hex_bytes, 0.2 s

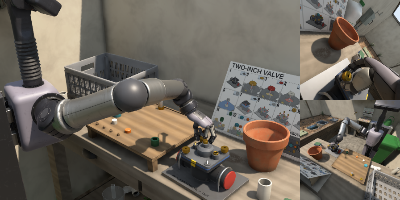R 161 649 1058, -1 100 0, 84 1 -54, 27, tips 11 19 104, 20 58 105, 5 59 105, -8 34 51. Base. Camera 768, -2 42 91, 100 4 0

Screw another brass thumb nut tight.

7FF7FA7F78067FC31DAAB800800800800800800800800800800800800800800800
